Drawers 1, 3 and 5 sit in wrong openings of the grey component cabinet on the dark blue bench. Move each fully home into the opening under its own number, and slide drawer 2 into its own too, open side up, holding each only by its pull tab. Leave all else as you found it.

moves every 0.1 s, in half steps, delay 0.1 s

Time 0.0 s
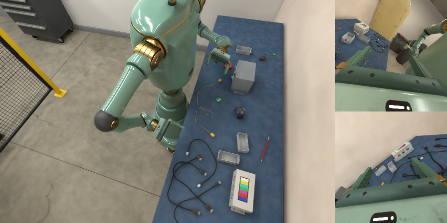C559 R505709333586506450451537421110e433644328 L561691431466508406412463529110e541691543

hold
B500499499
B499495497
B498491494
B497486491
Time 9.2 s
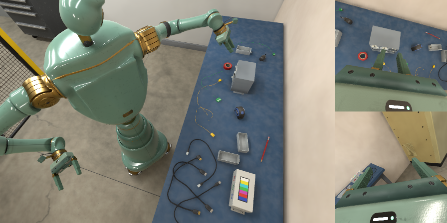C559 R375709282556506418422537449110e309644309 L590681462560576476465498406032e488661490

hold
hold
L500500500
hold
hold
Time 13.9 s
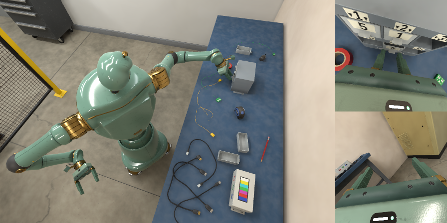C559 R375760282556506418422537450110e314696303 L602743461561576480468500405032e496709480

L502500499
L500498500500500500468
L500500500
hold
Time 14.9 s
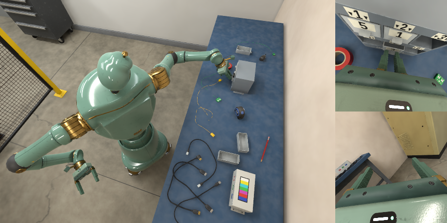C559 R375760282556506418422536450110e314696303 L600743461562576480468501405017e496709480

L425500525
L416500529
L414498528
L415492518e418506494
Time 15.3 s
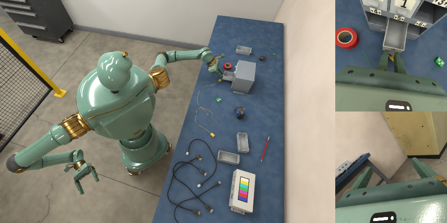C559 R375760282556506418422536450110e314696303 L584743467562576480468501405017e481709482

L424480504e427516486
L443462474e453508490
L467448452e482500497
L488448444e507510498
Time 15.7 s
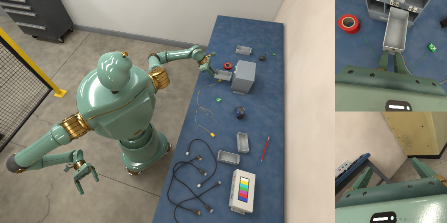C559 R375760282556506418422537450110e314696303 L570737465562576480468501405017e466711480

L504460453
L513476471
L515490486
L510496495
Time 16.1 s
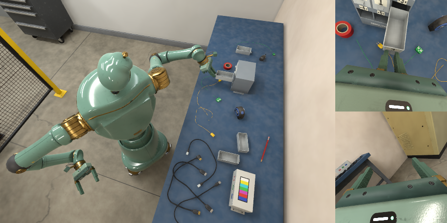C559 R375760282556506418422536450110e314696302 L571730457561576480468500405017e469711480

L505498497
hold
hold
L502500501501500498500
L504500499
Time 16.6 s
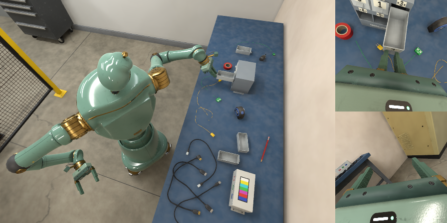C559 R375760282556506418422536449110e314696303 L572730456561576480468500405017e471711481

L509500499499502498500
L511500497
L512500495
L512500495
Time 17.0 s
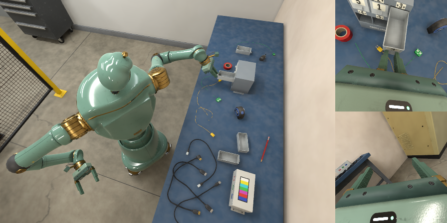C559 R375760282556506418422537450110e314696303 L574730456562575479467500406017e472712480

L509500497
hold
hold
hold
L516498495
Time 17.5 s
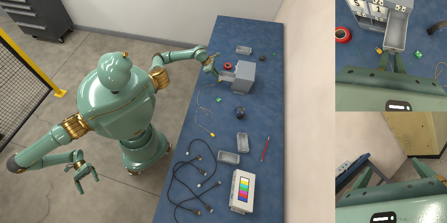C559 R375760282556506418422537450110e314696303 L575730455562575479467501406017e474712481

L535498490
L551500484
L556500480
L561500479
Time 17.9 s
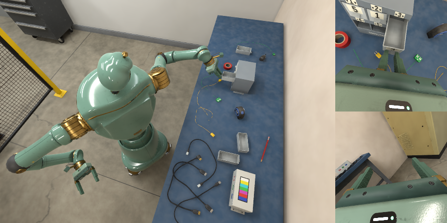C559 R375760282556506418422537449110e314696303 L582730453562575479467500406017e480711481

L561500479
L558500480
L551500482
L537500488
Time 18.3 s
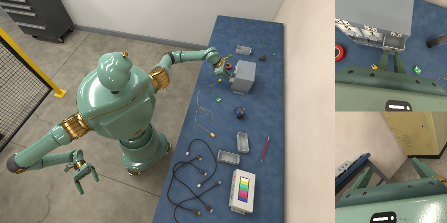C559 R375760282556506418422537449110e314696303 L594730449562575479467500406017e494710480

L523500492499500502500
L511500497
hold
hold
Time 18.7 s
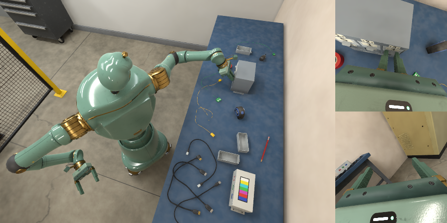C559 R375760282556506418422537449110e314696303 L600730447561576479467500406017e499708479

L502500499501500498515
hold
hold
hold
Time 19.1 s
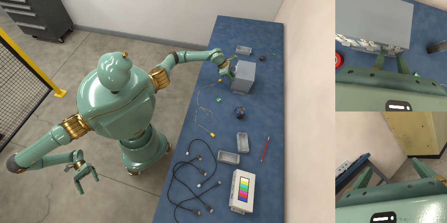C559 R375760282556506418422537450110e314696303 L600730447562576479467500405032e499709479

L500498500
L483498507
L468500517
L469500545498500499500
L487500571499500498500
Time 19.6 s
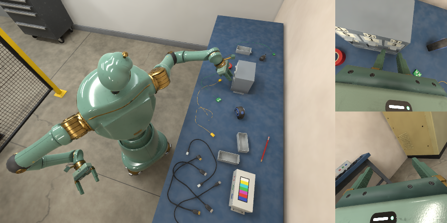C559 R375760282556506418422537450110e314696303 L596730449562576479467500406032e496709480

L510500591499498498500e492504500
L527500596499498498500e509498499
L539500585499500496500
L544500568
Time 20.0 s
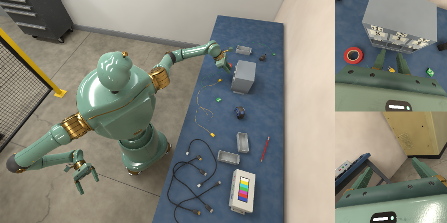C559 R375760282556506418422537450110e314696303 L598730468563574478468500405032e493709481

L541500536501498498500
L535498509
L525498495
L517498493
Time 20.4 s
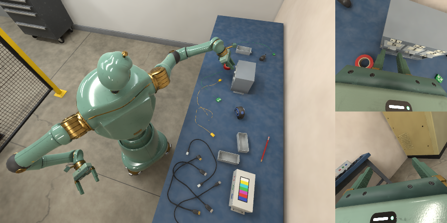C559 R375760282556506418422537450110e314696303 L606730474564573478468500405032e500707480

L512500495
L507500498
hold
hold
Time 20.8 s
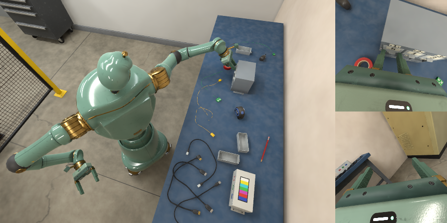C559 R375760282556506418422536450110e314696303 L608730473564573479468500405032e502706479

L500498500500500500468
hold
hold
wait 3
L479500506
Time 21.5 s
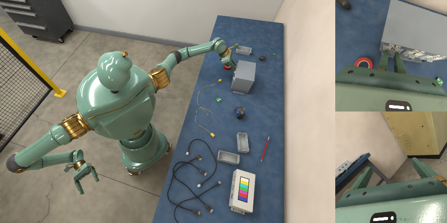C559 R375760282556506418422536450110e314696303 L608730473564574479468500405017e502706479

L458500514
L435500522
L423500527
L413500530
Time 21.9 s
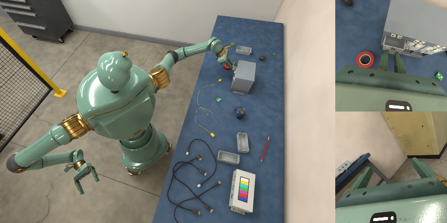C559 R375760282556506418422536450110e314696303 L601730476565573479469500405017e495708481

L412500529e418514502
L412506521
L418516508
L439536479
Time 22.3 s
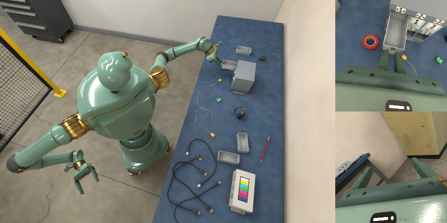C559 R375760282556506418422536450110e314696303 L582731481565573479469500405017e478710481

L464552453
L488554442
L501542450
L507524469
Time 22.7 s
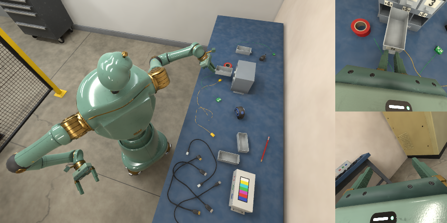C559 R375760282556507418422536450110e314696303 L574740474565573479469500405017e468716478

L511510485
L510502495
L507500498
hold
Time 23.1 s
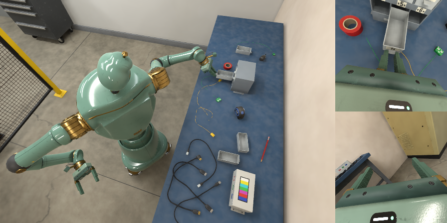C559 R375760282556506418422536450110e314696303 L576743470564573479468500405017e470718477

hold
hold
L502498499
L507498498502500501500
L509500497
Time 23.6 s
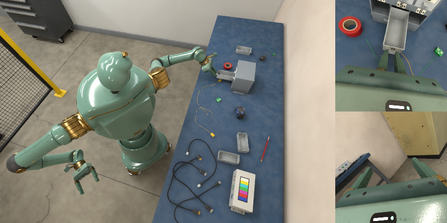C559 R375760282556506418422537450110e314696303 L576743469564574479468500405017e470718477

L509500497
L509498497
L511498497
hold
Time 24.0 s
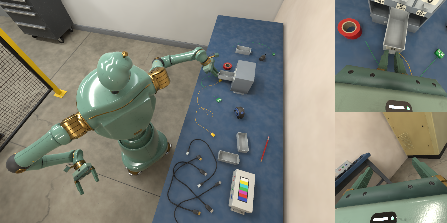C559 R375760282556506418422537450110e314696303 L579743469564574479468501405017e472718477

hold
hold
L516500495
L535500488
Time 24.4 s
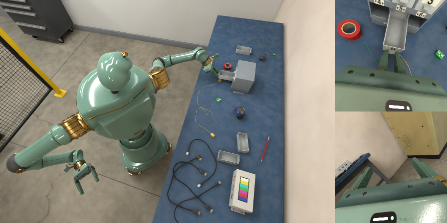C559 R375760282556506418422537450110e314696303 L579743469564574479468501405017e473718477

L551500482e553506497
L558500480
L563500480499500502500
L563500479
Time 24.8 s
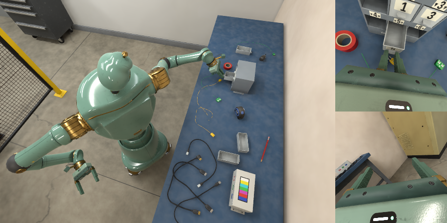C559 R375760282556506418422537449110e314696303 L590743465564574479468500405017e483719477

L556500480
L551500482
L540500487
L523500492
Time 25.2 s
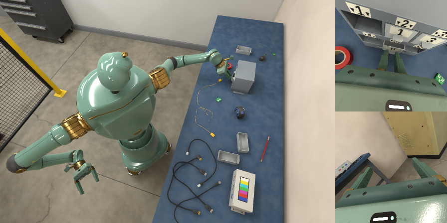C559 R375760282556506418422537449110e314696303 L602743461563575479468500405017e495717476

L511500497
hold
L502500499
hold
L502500499498500499515
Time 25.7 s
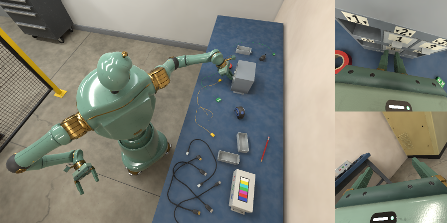C559 R375760282556506418422537449110e314696303 L604743460563575479468500405017e498717476

hold
hold
hold
L498498501
L483498507
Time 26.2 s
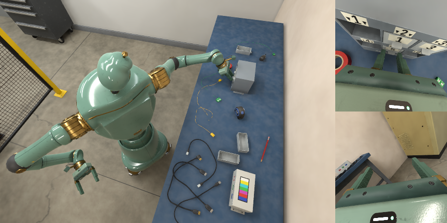C559 R375760282556506418422537450110e314696303 L604743460563574478468499405032e498717476

L467494513
L462472514501500498500
L467448511
L493440502501500498500
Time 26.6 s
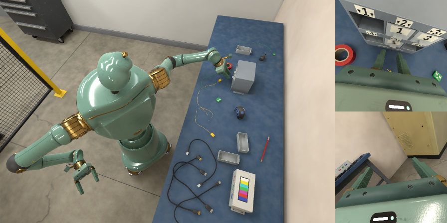C559 R375760282556506418422536450110e314696303 L598739462564574479468500405032e493716477

L516448495
L528468490e534488498
L528486490
L521496492
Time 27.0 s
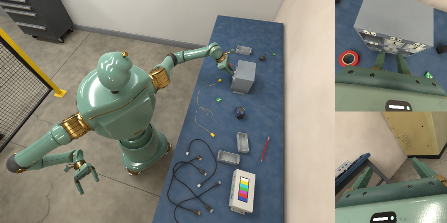C559 R375760282556506418422537450110e314696303 L601730461564573479468500405032e496712479

L514500496
L509498499
L504500499
L502500499
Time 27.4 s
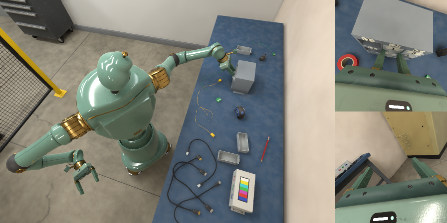C559 R375760282556506418422537450110e314696303 L604730460564574479468500405032e499712478

hold
hold
L499498502500500500468
hold
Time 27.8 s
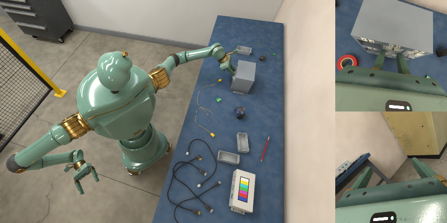C559 R375760282556506418422537450110e314696303 L604730460564573479468500405032e500712478

L500500500
L500500500
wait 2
L481500507
L460500513
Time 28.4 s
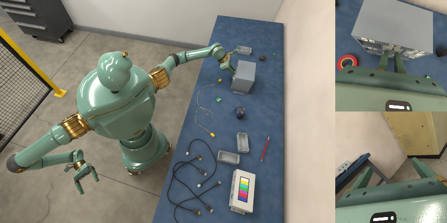C559 R375760282556506418422536450110e314696303 L604730460564573479468500405017e500712478

L439498521
L430500524
L423500527
L416500529
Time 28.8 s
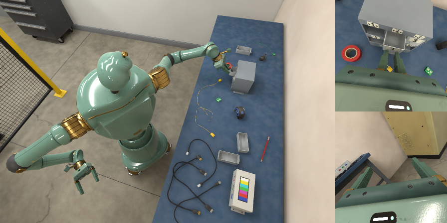C559 R375760282556506418422536450110e314696303 L593730464565573479469501405017e489713480

L415498531
L424498537
L456500554e459498498
L493500569500500500500
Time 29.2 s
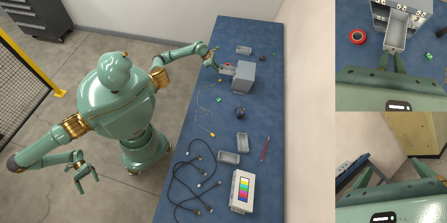C559 R375760282556506418422537450110e314696303 L576730470565573479468501405017e472713480

L521500563
L529500542
L526498518
L518500503
